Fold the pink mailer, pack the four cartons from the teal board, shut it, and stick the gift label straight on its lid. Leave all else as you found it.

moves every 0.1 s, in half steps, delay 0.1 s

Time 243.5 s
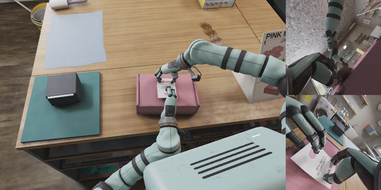C558 R525664372500600501401499516038t512514605i518565605m504564605e606608328 L526660352496550587493586450022t512478605i517444605m503443605e469689266

hold
hold
L498498494
L498498484
Rt501498499m499507502 L499498476
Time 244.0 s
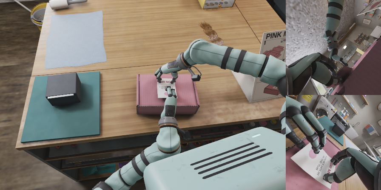C558 R525664372500600500401500516037t512514605i518564605m504564605e606608328 L526660352496550587493586450022t512478605i517444605m503443605e469689266

L498496468
L498494456e494508479
L499490450
Rt500501500 L498492468
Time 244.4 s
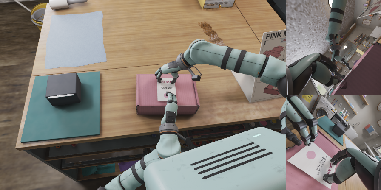C558 R525664372500600500401500516039t513513604i518564605m503564605e606608328 L526660345496550587493586450022t512478605i517444605m503443605e468691261

Rm500508502 L499496488
hold
hold
L479490512486502495500
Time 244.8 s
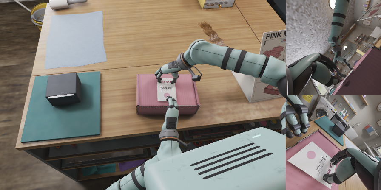C558 R525664372499600501401499516039t513513604i518564605m503564605e606608328 L526659340496550587493586450022t512478605i517444605m503443605e468692259

L459480519475504491500
Rt499501501m499508503 L455478520471506489500e492492522
L458482520471506489500e484488535
L460484521473506491500e485484540
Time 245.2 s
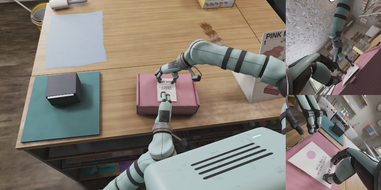C558 R525664372499600501401499516039t513514604i518565605m504565605e606608328 L520657343502562578496578438022t512478605i517444605m503443605e468691261

Rt499501500 L464486523473506491500e491484540
L470490523471504489500e494480541
Rm500508502 L473492524470506491500e493478543
L476494524469508493500e490474546
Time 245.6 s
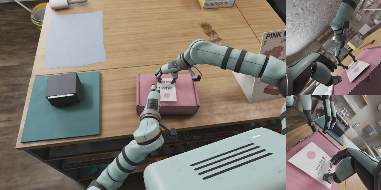C558 R525664372500600500401500516038t513514605i518564605m503564605e606608328 L512655348511577564499564423022t512478605i517444605m503443605e465688270

L478498527469510496500e484470548
L481502530470514498500e478466550
L479504532468514497500e471462551
L479506532468514497500e467458549
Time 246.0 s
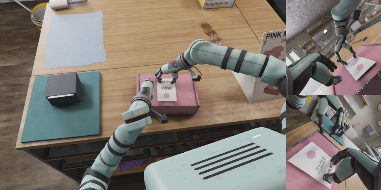C558 R525664372500600501401500516038t513514605i518564605m503565605e606608328 L508655353518588543494545411022t512478605i517444605m503443605e461681280

Rt499501499 L482506532468516497500e463454544
L483508531469516496500e474460538
Rt498502499 L484510528472514497500
L489514521473512498500
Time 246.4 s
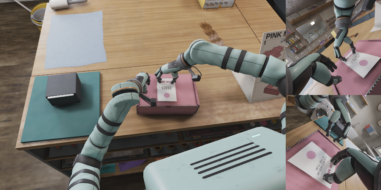C558 R525664372500600501401500516037t513514604i518564605m503564605e607608328 L504657359524595518484522404022t512478605i517444605m503443605e454672289

Rt499500500i500501500m500509503 L494516515478510497500
Rt501499501 L495522507487506500500
L498528501
L499526498
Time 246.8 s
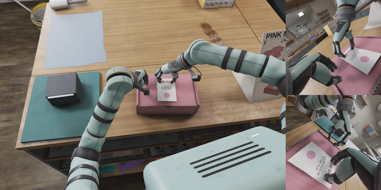C558 R525664372499600501401499516037t511515604i518564605m504564605e607608328 L502662362526597501477507403022t512478605i517444605m503443605e453668293

L499520498
R498508494t502498500 L499516498
R499506488 Lt500501500
R498508481t501499500m500508502 Lm500501501
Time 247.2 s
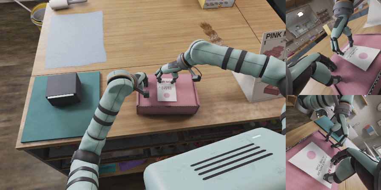C558 R525664371500600501401499516038t512514605i518565605m503565606e607608328 L502664362526597502477508403021t513477604i517444605m503442605e453670291

R499508473 L498514501
R499508463t499500500m501505501
R498508456m502502501
R498508468t500502500i500499500m502501500
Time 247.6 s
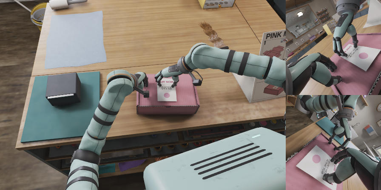C558 R525664366499600501401499516042t512514605i518565605m502571606e609606327 L502664362526597501477507403022t513478604i517444605m504443604e453670291

Rt501507499i500496500m501496499 Lm499501502
R500508497t501512498i500493499m501493498
Rt501513498i500492499m501492499
R501506494t500495500i500503500 Lm499500502
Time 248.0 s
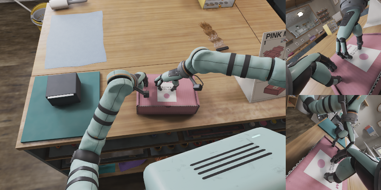C558 R525664362499600501401499516035t513519604i518562605m503571605e611605326 L502664362526597502477508403022t513478604i517444605m504444605e453670291

R500504480t500491501m500494501
R500506464m500495501 L499514498497500500500
R501506459i500504501
R499506463t500497501
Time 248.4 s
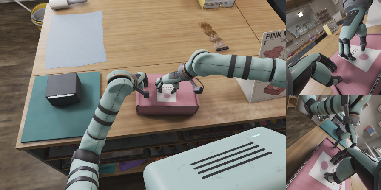C558 R525665358500600501401500516034t512517604i518563605m503564605e612604326 L502664362526597502477508403022t513478604i517444605m503444605e453670291

R499506473 Lm499499502
R501506482i500501500
R513506490m501501501
R523506494t501499500m501502501e517498492 Lm499499503
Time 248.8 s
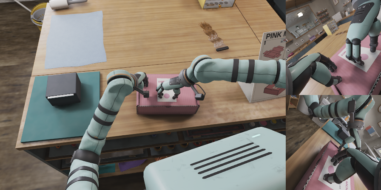C558 R526665353500600501401500516037t512514605i517566606m503562605e614602325 L502664362526597502477508403022t513478604i517444605m503444605e453670291

R529506498
R530506502i500499500
R521506514 Lm500499502
R510506525t500501500 Lm500498502
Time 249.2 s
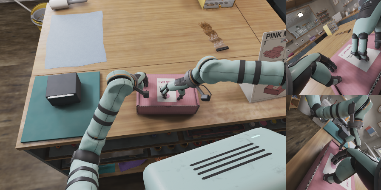C558 R531665352499600501401499516040t513513605i517566605m504566605e619601323 L502664362526597502477508403022t513478604i517444605m503444605e453670291

R502506544m499498501
R501506560
R501504566m498502501
R501504563
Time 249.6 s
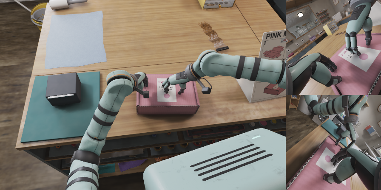C558 R532665361500600500401500515036t513514605i518565605m504561605e616605324 L502664362526597502477508403022t513478604i517444605m504443605e453670291

R501504553i500499500m498504501
R501498537m499505501 L500510500
R509468518e494480499 L500478500m499498503
R512440503m500505501 L500446500t500499500
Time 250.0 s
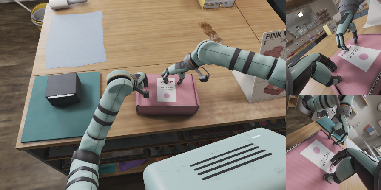C558 R532664371500600500401500515037t513514605i518564605m503563605e612608327 L502664362526597502477508403022t513478605i517444605m504444605e453670291

R509448495i500501500m501500500 L499448496m499500500
R504476492 Lm500502498
L501494494
Rm500499500
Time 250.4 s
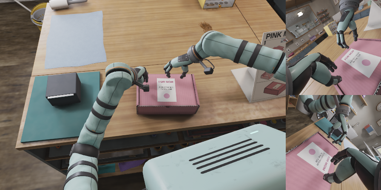C558 R534656372500600500401500516038t513514605i518565605m503566606e613603325 L502657362526597501477507403022t513478604i517444605m503443607e453665295

hold
hold
R500500497
R500500497
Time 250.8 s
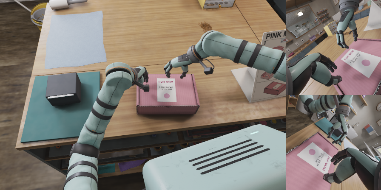C558 R534656372500600500401500516038t513514605i518565605m503565606e613603325 L502657362526597501477507403021t513478605i517444605m503444606e453665295

hold
hold
R530486477500512500500t500497500i500502500m500502500 L482482484501504504500t500503500i500498500m501498500
R561470455500526500500t500492500i500508500m500508500 L463468468501508512500t500508500i500492500m501492500
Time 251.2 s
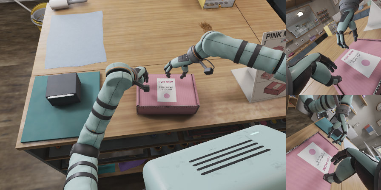C558 R534656372501600500401501517038t513514605i518565605m503565606e613603325 L502657362526597500477507403021t513478605i517444605m503444606e453665295

R572462443500532500500t500486500i500513500m500513500 L458462462501508514500t500514500i500487500m500487500e465480504
R573464440500532500500t500483500i500517500m500517500 L456462460501508514500t500517500i500483500m500483500e464478506
R571466445500532500500t500482498i500517499m500518499 L456462463501510514500t500519500i500482500m500483500
R571466447497532500500t500487498 L456464466500510513500t500519499i500481499m500481499
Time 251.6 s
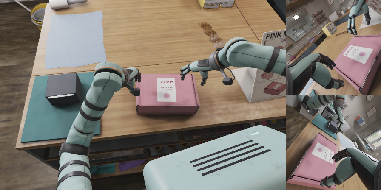C558 R550649361500600501408500539068t513499605i518580606m503580606e630594314 L493649354515599501470505405050t513492605i517429606m503429606e445661295

R571464447497532500500i500506499 L454464465500508513500t500516498m500484499
R571466445499532498500 L455462462500508516500
R571464445499530498500m500501500 L456462460500510516500i500496499
R566466448497528500500 L460464465500510513500t500502500e458462492
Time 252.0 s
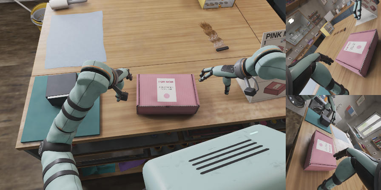C558 R566642350500600501420499560081t512490603i518589604m503589605e644589297 L483641346505600501463502407081t513509603i517413605m503411605e433653295

R540480466497518500500 L474478480
R513492487 L489492493
R502498499499502498500 L497498500498500501500
R498498501
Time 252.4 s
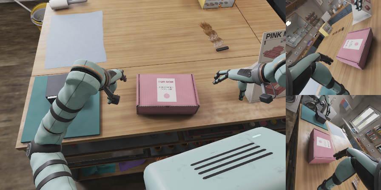C558 R574638344500600500427500569081t512490603i518589604m503590605e650589286 L479638342501600500460500408081t513511603i517411604m503411605e427648293

hold
hold
hold
R499496496 L499496496
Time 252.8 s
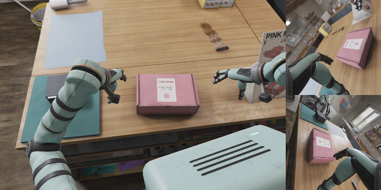C558 R574638345500600500428500569081t512490603i518589604m503590605e650589286 L479638342500600500460500408081t513510603i517411604m503411605e427647293

R499494496 L499496496
L499498496
hold
R500498497
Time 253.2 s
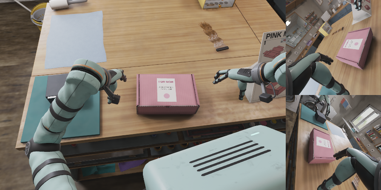C558 R574638344500600500428500569081t512490603i518589604m503590605e650589286 L479638342500600500460500408081t513510603i517411604m503411605e426647293

hold
hold
hold
hold
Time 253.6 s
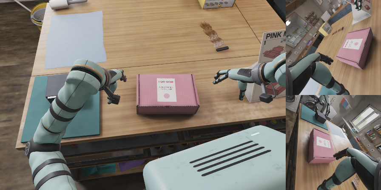C558 R574638344500600500428500569081t512490603i518589604m503590605e650589285 L479638342500600500460500408081t513510603i517411604m503411605e426647293

hold
hold
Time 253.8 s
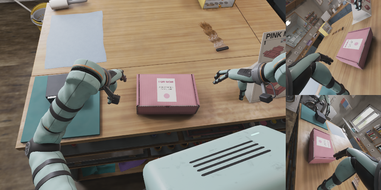C558 R574638344500600500428500569081t512490603i518589604m503590605e650589286 L479638342500600500460500408081t513510603i517411604m503411605e426647293

hold
hold
hold
hold
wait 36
done
